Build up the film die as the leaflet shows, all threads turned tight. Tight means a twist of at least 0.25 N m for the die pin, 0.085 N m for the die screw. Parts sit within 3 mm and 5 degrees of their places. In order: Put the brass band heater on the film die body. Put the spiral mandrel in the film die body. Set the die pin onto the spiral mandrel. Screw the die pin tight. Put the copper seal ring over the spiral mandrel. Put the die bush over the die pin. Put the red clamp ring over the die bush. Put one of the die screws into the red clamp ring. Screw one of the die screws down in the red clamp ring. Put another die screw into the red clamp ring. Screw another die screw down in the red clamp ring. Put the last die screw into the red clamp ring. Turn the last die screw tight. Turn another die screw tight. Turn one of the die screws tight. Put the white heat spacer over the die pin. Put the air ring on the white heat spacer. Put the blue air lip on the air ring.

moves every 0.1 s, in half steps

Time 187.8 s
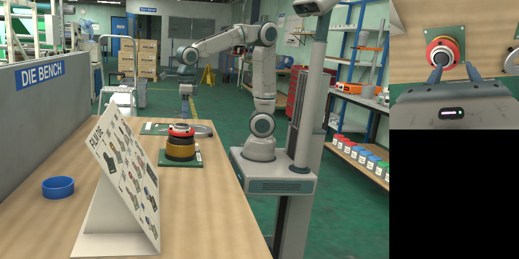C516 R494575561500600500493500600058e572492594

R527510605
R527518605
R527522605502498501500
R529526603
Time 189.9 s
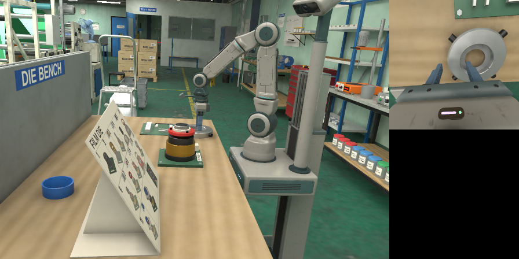C516 R511606624500600501490499600058e574492599

R500542500
R501530498
R500516500
hold
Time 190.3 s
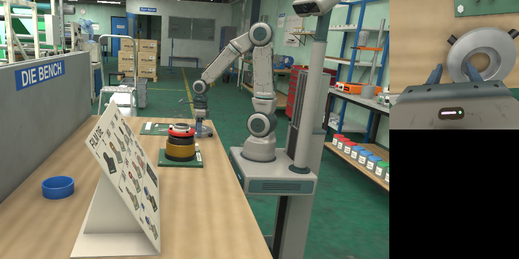C516 R510613624500600500491500600058e569492602

hold
R500500500500500500460
R500500500500500500460
R500500500500500500460
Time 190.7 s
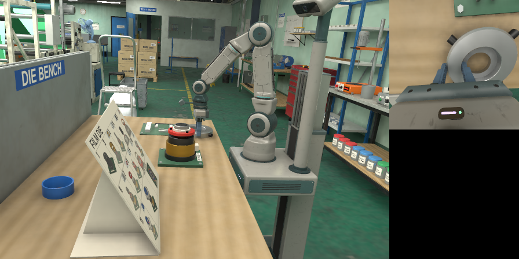C516 R510613624500600500491500600036e569492602

R500500500500500500490
R500500500500500500490
R500500500500500500490
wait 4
R500480500
R499456494
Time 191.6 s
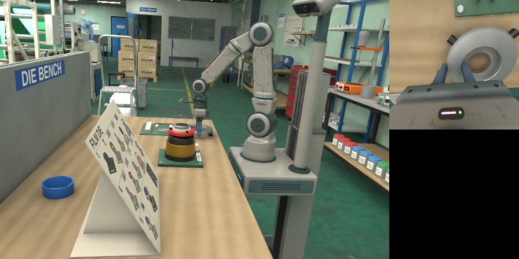C516 R510611623500600499491501600036e570492602

R494430478
R490412457
R486410433
R483418418502500501500
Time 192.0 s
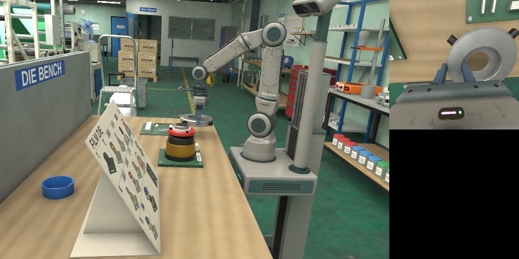C516 R509594613500600500492500600036e581492595

R481430407
R479438403
R479444400
R479448397502502501500
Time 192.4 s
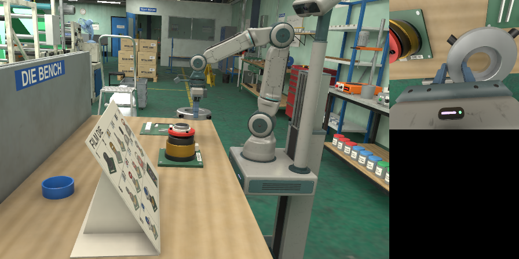C516 R504582593500600499492501600036e587492592

R478452394
R477456393
R477460393
R478464392
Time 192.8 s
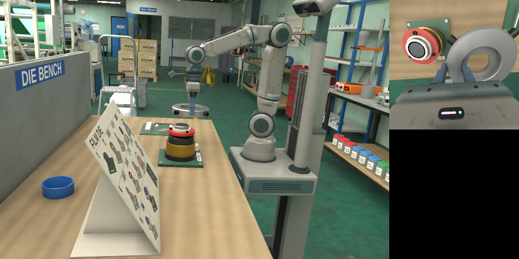C516 R500574571500600500493500600036e583492592

R476468390
R478474389501502498500
R476480390
R476488390
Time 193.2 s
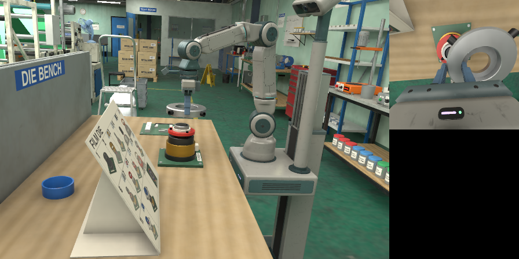C516 R495569548501600500494500600036e570492593

R479502403
R483516421e426516498
R490528454e447512499
R496530482e473508499
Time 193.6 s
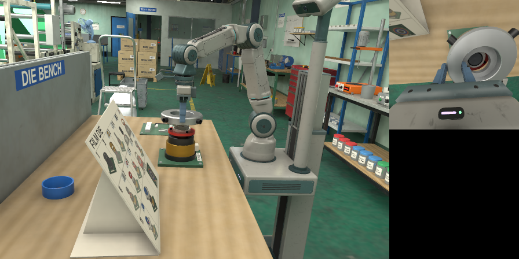C516 R492574533501600499494501600036e555495593

R503520500502500501500e491502498
hold
hold
hold
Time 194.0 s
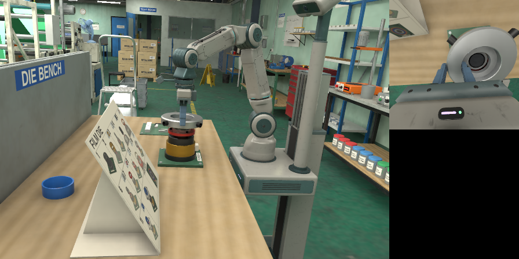C516 R492576533500600499494501600036e554495593

R502496501506500499500
R502500501508500499500
R502506501
R500512503
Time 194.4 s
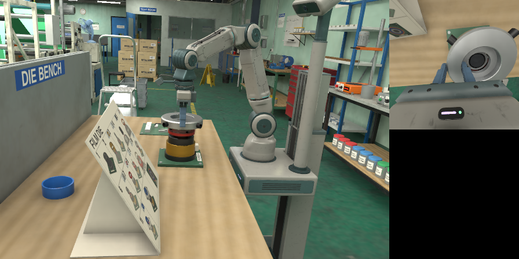C516 R492577533501600502494498600036e553496592

R500516503
R502514501
R502508501
hold
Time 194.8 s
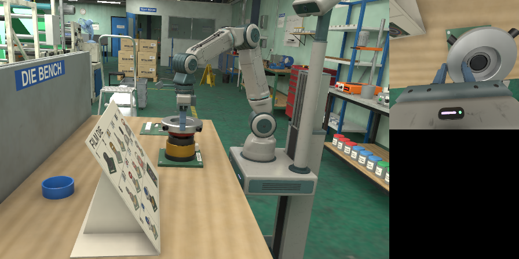C516 R493581534501600502494498600036e552496592

hold
hold
R500498500500500500515
hold
R502500501
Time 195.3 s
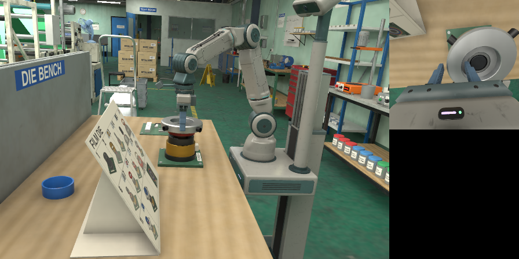C516 R492580534500600501494499600051e552496592

hold
R502498501
R500486500
R500470500
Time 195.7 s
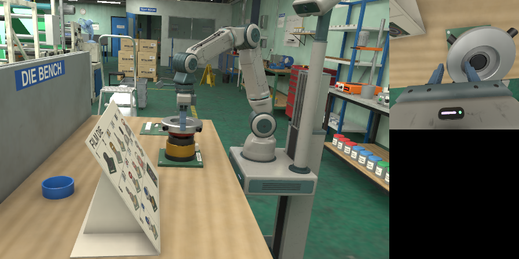C516 R493579534501600502494498600051e552496592

R505454504
R511444509
R519440512499500502500
R523446513
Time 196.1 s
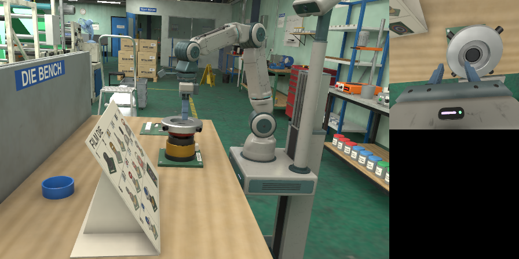C516 R495569535500600501494499600051e559494593

R523464513497500500500
R515486509
R507498508
hold
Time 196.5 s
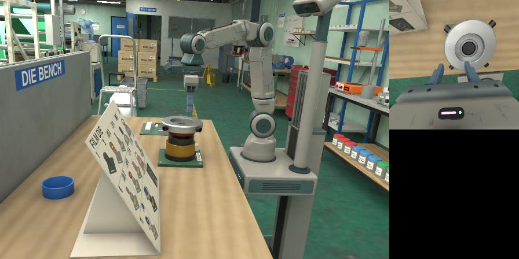C516 R498564537500600500494500600051e565493593

R500500500
hold
hold
hold
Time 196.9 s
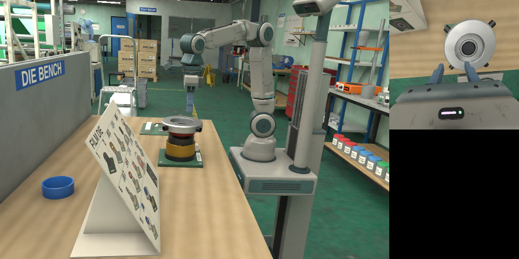C516 R498564537500600500494500600051e565493593

R500496500
R500488500e499488502
R500474500e499472502
R500460500e500460500
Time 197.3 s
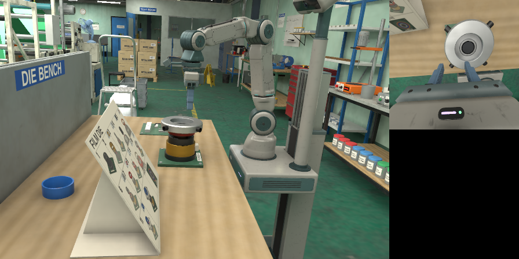C516 R498560537500600500494500600051e565490593

R500450500e501456498
R500444500e503456500
R500448500e502456501
R502456501e500456500
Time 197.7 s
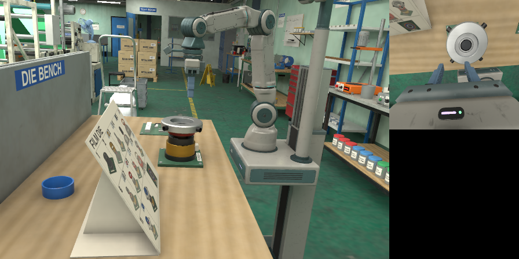C516 R498549537500600500494500600051e565481593

R500458503e500456500
R499458502e500456500
R500456500e498456499
R500458500e498456499
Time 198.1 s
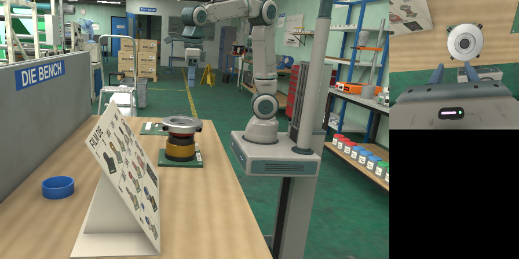C516 R498540537500600500494500600051e565472593

R500458500e500456500
R500456500e500456500
R500456500e500456500
R500462500e497456500
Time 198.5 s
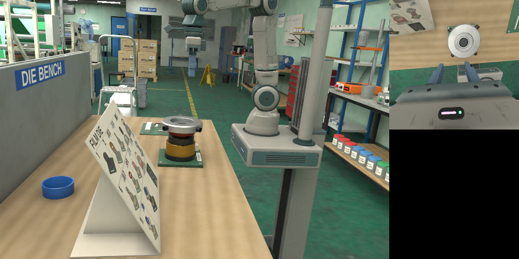C516 R498531537500600500494500600051e565463593

R500474500e497462500
Re497478500
hold
hold
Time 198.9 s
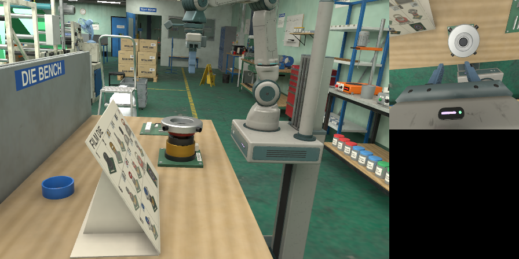C516 R498529537500600500494500600051e565458593

hold
hold
B499500500
B493500500
B480500500
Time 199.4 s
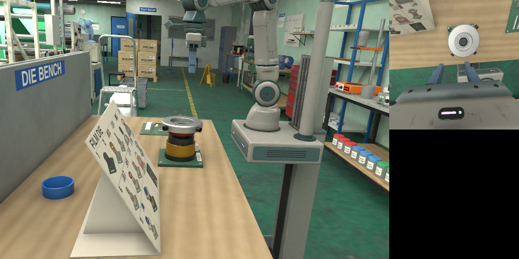C516 R498529537500600500494500600051e566458593

B465500500
B452500500
B443500500
B437500500
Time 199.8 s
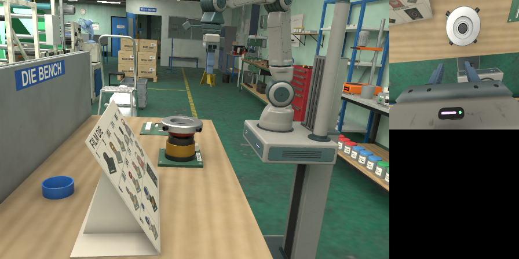C516 R517529539500600500494500600051e584458594

R502498501 B436500500
B439500500
B445500500
B455500500
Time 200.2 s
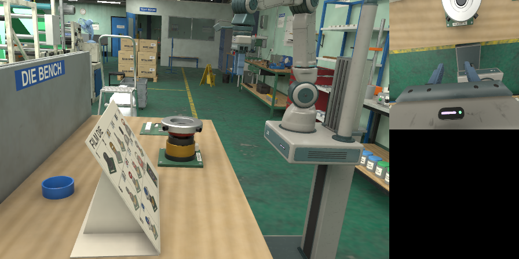C516 R542529541500600500494500600051e609458597

B467500500
B482500500
B495500501
B501500506
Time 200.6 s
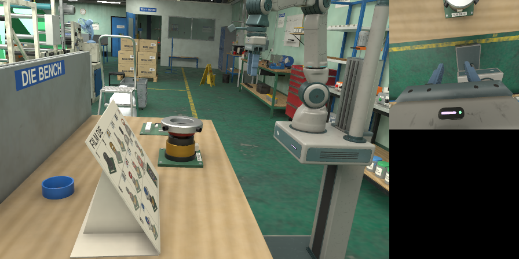C516 R552529542500600500494500600051e619458597

B501500514
B500500523
R504498498 B500500531
B500500538
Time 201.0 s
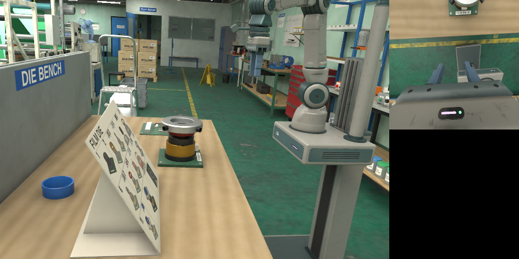C516 R555529536500600500488500599051e618458596

B500500545
B500500551
B500500557
R500500500 B500500562
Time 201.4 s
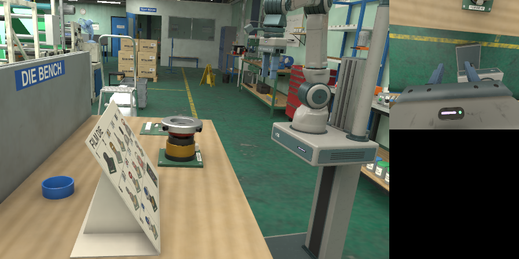C516 R565529524500600500474500597051e620458591

B500500567
R503500500 B500500572
B500500577
B500500581
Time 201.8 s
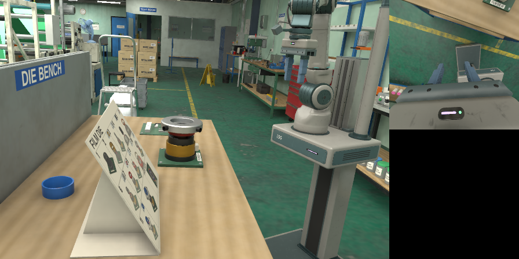C516 R583529508500600500456500590051e623458586

B500500584
B500500586
B500500588
B500500589
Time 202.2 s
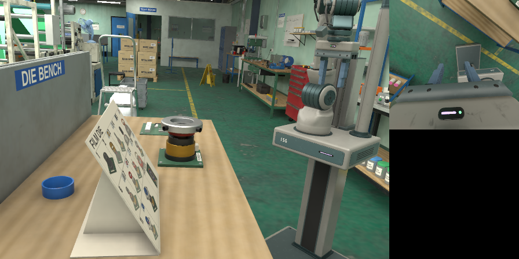C516 R608529495500600500435500576051e628458580

B500500590
B500500589
B500500588
B500500586
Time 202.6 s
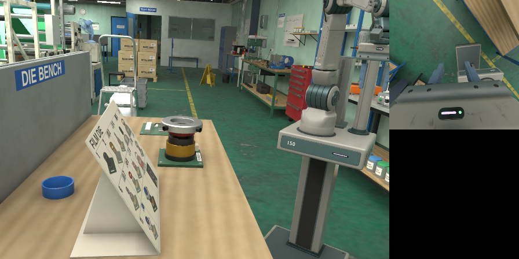C516 R637529489500600500418500557051e635458576

B500500584
B500500581
B500500577
B500500573
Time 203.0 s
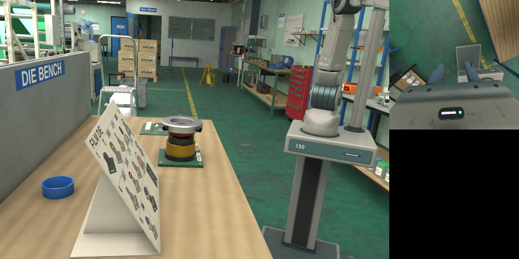C516 R664529489500600500407500537051e641458573

B500500568
B500500562
B500500556
R498500499 B500500550
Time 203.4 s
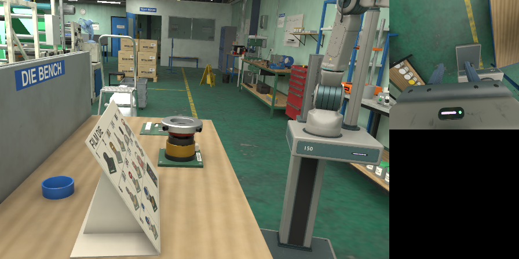C516 R685529494500600500402500519051e647458573

B500500543
B500500536
B500500529
B500500522
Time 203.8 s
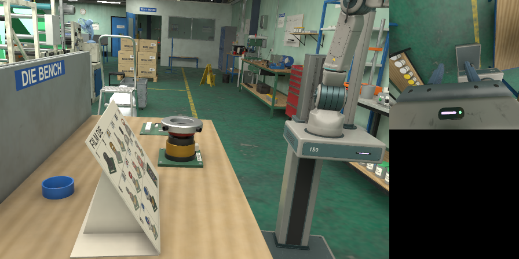C516 R696529499500600500400500508051e650458573

B500500514
R497500500 B500500506
B501500499
R498500499 B503500491
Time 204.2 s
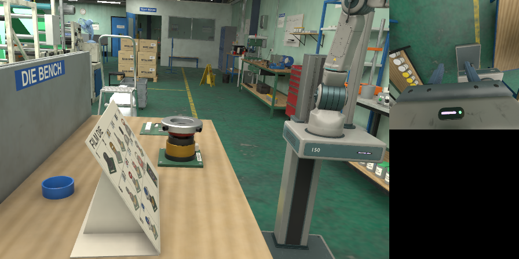C516 R699529500500600500400500505051e651458573

B505500483
B507500474
R498500499 B510500467
R497498500 B512500461
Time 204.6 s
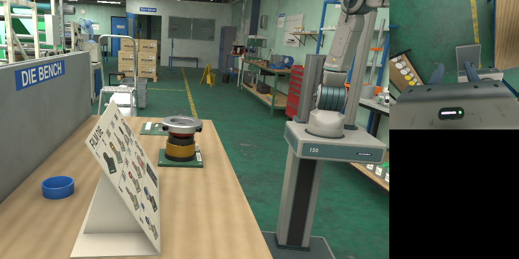C516 R692529494500600500401500512051e649458570

B514500454
R498500499 B516499448
B518499442
B520499437
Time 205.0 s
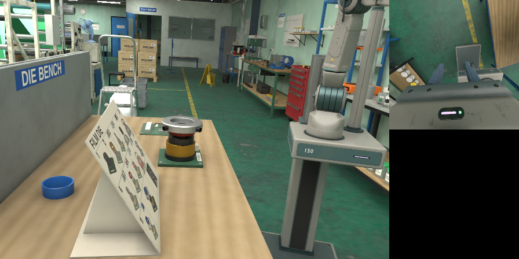C516 R675529482500600500403500526051e644458564

B522499432
B523499426
R497500500 B524498422
R497500500 B525498418
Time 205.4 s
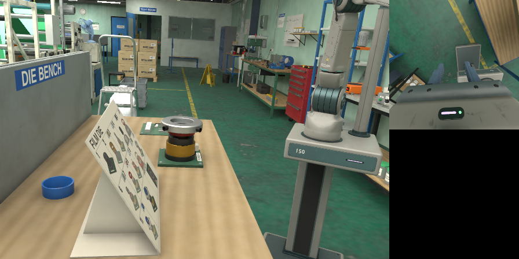C516 R648529470500600500411500545051e634458556

B526498415
B527498414
B527498412
B527497411
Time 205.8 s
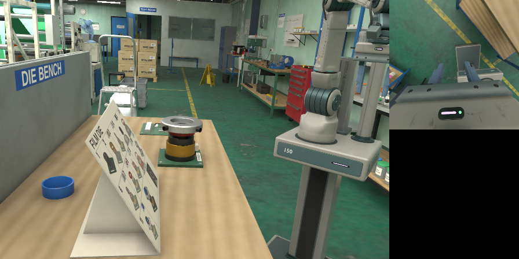C516 R614529463500600500424500565051e622458550

B527497410
B528497411
B528497415
B527497416
